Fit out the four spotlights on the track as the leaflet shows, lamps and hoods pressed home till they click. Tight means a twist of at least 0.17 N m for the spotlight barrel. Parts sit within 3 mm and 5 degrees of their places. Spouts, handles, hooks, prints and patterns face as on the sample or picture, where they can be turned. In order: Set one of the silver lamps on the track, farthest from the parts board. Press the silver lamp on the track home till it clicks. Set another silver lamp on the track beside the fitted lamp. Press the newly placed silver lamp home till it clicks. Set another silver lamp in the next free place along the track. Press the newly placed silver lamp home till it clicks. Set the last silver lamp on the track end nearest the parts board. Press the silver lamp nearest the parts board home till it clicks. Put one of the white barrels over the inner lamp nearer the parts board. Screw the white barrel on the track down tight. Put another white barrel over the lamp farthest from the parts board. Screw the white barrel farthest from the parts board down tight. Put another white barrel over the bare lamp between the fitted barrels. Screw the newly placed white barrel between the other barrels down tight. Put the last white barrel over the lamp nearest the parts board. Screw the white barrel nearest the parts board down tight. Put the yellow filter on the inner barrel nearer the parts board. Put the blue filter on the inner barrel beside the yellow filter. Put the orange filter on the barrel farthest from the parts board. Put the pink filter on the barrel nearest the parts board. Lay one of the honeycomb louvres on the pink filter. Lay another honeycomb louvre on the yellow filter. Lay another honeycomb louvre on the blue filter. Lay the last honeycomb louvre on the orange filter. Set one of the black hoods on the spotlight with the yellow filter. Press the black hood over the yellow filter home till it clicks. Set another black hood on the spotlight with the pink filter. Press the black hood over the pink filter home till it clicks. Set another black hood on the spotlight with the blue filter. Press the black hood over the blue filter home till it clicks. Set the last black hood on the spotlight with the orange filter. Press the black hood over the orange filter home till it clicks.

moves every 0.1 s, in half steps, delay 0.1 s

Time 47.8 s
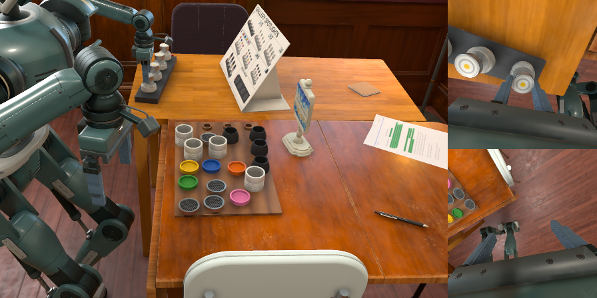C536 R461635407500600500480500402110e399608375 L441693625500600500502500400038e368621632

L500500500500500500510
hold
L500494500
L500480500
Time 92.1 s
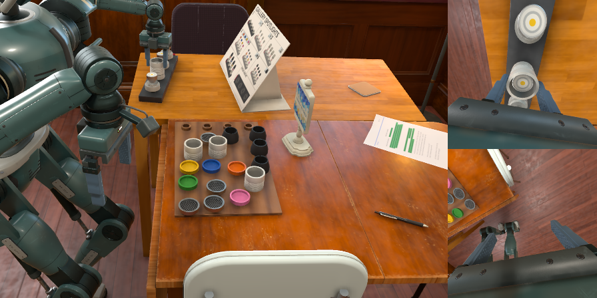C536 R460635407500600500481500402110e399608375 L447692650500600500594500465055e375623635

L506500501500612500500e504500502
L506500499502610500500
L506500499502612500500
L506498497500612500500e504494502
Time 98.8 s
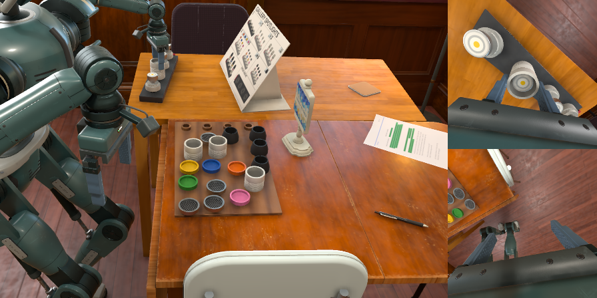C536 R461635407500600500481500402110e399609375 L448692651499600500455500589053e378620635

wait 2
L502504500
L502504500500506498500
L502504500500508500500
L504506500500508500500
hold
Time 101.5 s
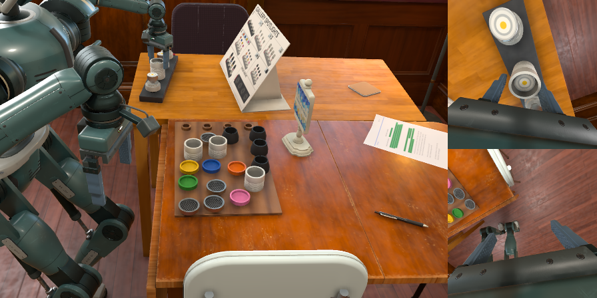C536 R461635408500600500481500402110e399608375 L449692651500600500410500544061e378620635

L500500498500412500500
L502500500500426500500
L504500500500492498497e500502502
L506500499500566498500e500502502
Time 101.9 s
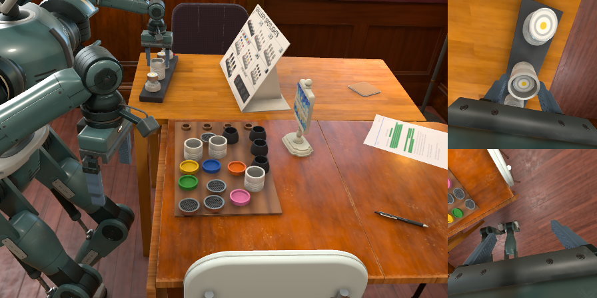C536 R460635407500600500481500402110e399609375 L448692651499600500400499504057e377620635

L506500499500606498497
L506500499500616500500e502498502
L506500499500616500497
L506500499500608500500e502502502
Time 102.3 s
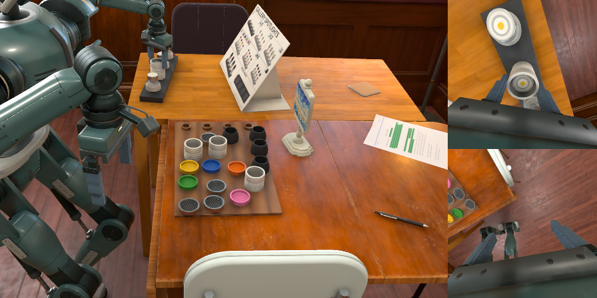C536 R461635407500600500481500402110e399608375 L448692651499600500431500573055e378620635

L504500500500570498500
L504500500500530498500
L502498500500508500496
L502498500502504500508
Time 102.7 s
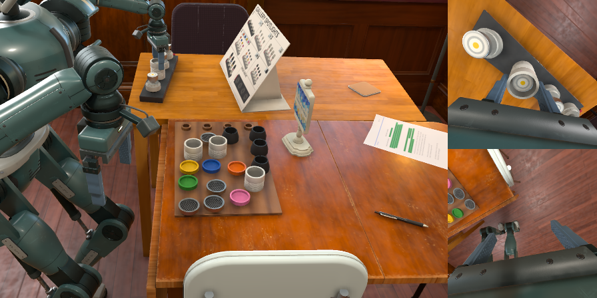C536 R461635407500600500480500402110e399608375 L448692651500600499456500590055e378620635

hold
hold
L502500500500500500490
hold
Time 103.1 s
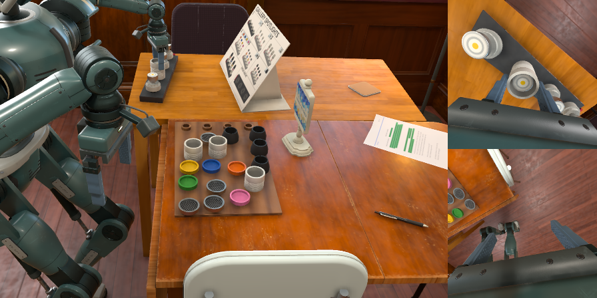C536 R461635407500600500480500402110e399608375 L448692651500600500457500590054e378620635

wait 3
L500502500
L500504500500502500500
L500504500500504500500
L502506500500506500500
L502506500500506500500
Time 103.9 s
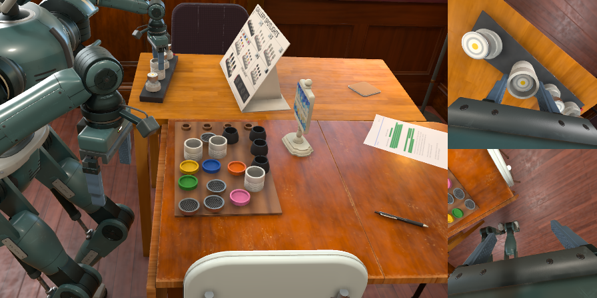C536 R460635407500600500481500402110e399608375 L448692651500600500459500591054e378620635

hold
hold
L500506500500504500500
L500506500500506500500
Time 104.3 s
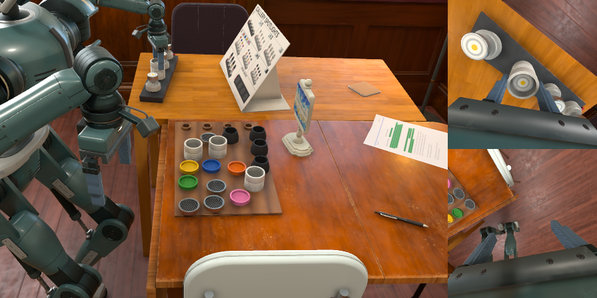C536 R460635407500600500481500402110e399608375 L448692651500600500460500592054e378620635

hold
hold
L500504500500502500510
L500502500500500500507
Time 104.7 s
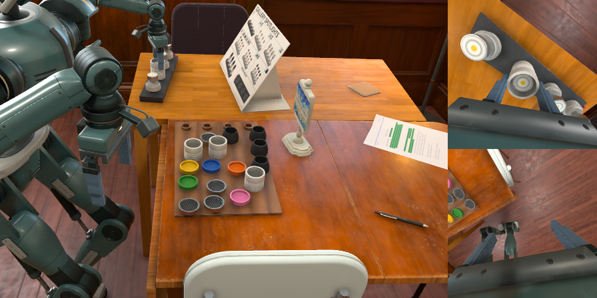C536 R460635407500600500480500402110e399608375 L448692651500600500462500592055e378620635

L498500498500494500500
L496498498500482500500
L496498498500460500500
L498500500500442500500e498504500
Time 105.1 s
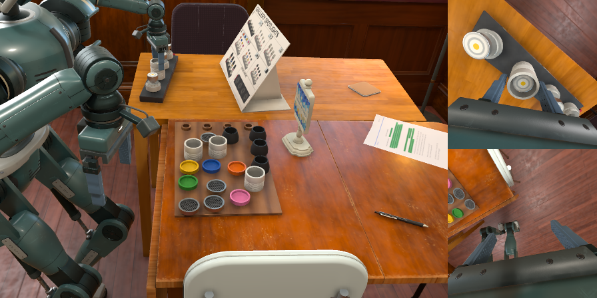C536 R461635407500600500480500402110e399608375 L448692650500600500449500586061e377619635

L500500500500456500500
hold
hold
L500500500500500500460
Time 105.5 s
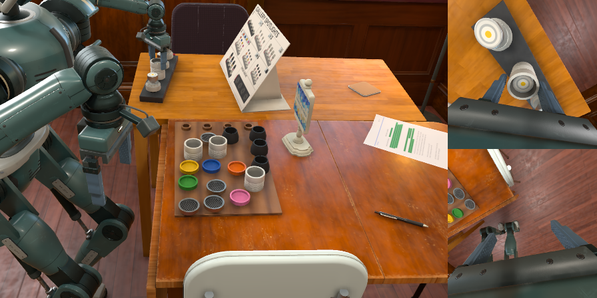C536 R461635407500600500480500402110e399608375 L448692650500600500433500574061e377620635

L500500500500500500460
L500500500500500500460
L500500498500500500490
L500500498500500500490
L500502498500502500490
L500506498
L500506498500506500500
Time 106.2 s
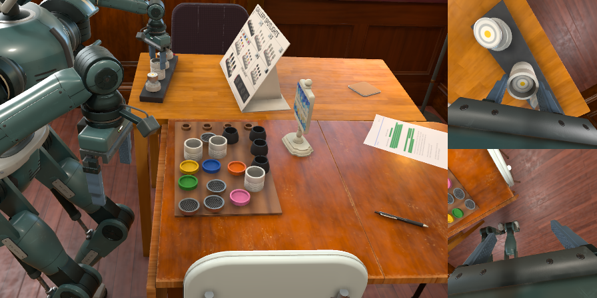C536 R461635407500600500481500402110e399608375 L448692651500600500433500574054e377620635

L500506498498508500500
L500506498498510500500
L500506498500510500500
L500506498500508500500
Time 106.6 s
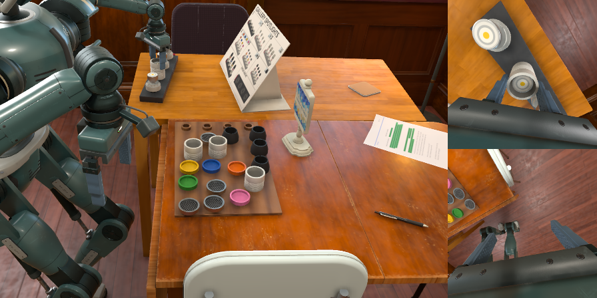C536 R461635407500600500481500402110e399609375 L448692650500600500436500577054e377620635

hold
hold
L502504500498502502513
L502500500
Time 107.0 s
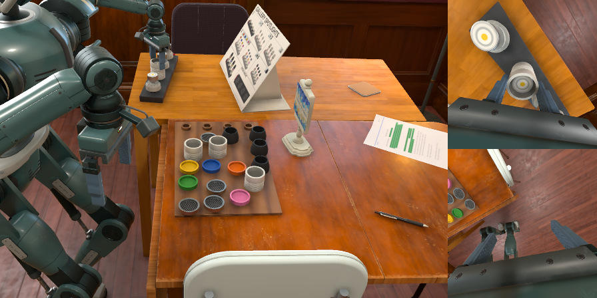C536 R460635407500600500480500402110e399609375 L448692650500600500437500578055e377620635

L500482500500502500500
L500462496
L508446483500498500500
L520444462500496500500e504500502
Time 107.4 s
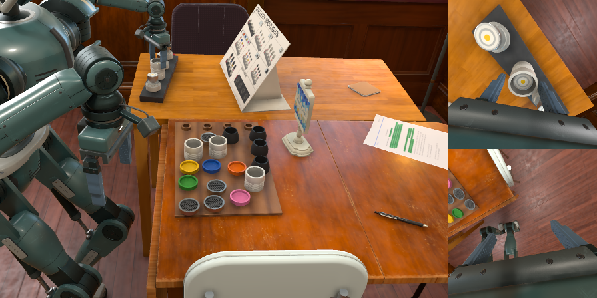C536 R460635407500600500480500402110e399609375 L448687650500600500438500578066e376619635

L536464432500492500500e519502506
L548490409500488500500e537504512
L552504397498486500500
L554508394498486500500
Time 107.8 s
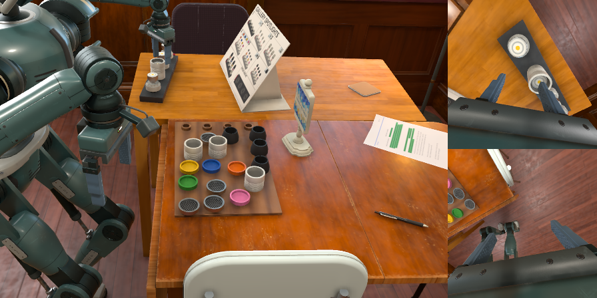C536 R461635407500600500480500402110e399609375 L456681635500600500433500574066e383619637

L554510394498486500500
L554512394500486500500
L552512397500484500500
L553512399498484498500
